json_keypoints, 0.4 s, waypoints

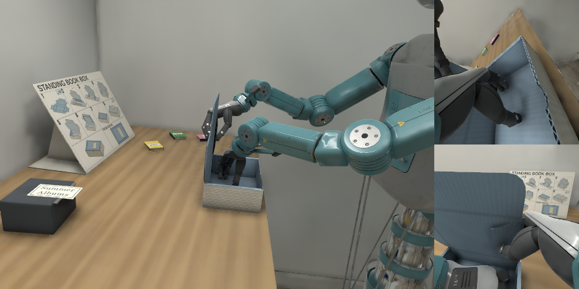R 632 -81 144, 12 63 -77, 98 -18 0, 4, tips 15 36 122, 22 54 124, 5 57 124. L 573 -39 17, 13 4 -99, -38 92 -1, 67, tips 14 -7 124, 20 -86 125, 4 -90 125. Base. Camera 601 870 439, 2 -95 -32, -100 -5 8
{"right": {"points": [618.1, -156.4, 235.7, 619.9, -78.5, 143.6, 643.9, -82.8, 143.6], "thumb": [14.6, 35.7, 122.1], "index": [22.0, 53.6, 124.0], "middle": [4.6, 56.5, 123.7]}, "left": {"points": [557.5, -43.8, 136.2, 556.6, 1.0, 16.8, 589.5, -79.0, 17.8], "thumb": [13.7, -6.7, 123.9], "index": [20.5, -86.4, 124.9], "middle": [4.0, -90.2, 125.2]}, "base": [0.0, 0.0, 0.000]}

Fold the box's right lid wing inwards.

{"right": {"points": [613.2, -175.4, 234.2, 611.1, -97.0, 142.0, 642.9, -102.7, 142.0], "thumb": [14.3, 29.8, 121.9], "index": [20.6, 61.4, 123.9], "middle": [4.5, 63.5, 123.7]}, "left": {"points": [556.3, -40.7, 124.7, 553.8, 6.8, 5.6, 588.2, -77.1, 5.9], "thumb": [14.7, -3.8, 124.1], "index": [21.4, -89.4, 125.0], "middle": [4.0, -89.7, 125.2]}}
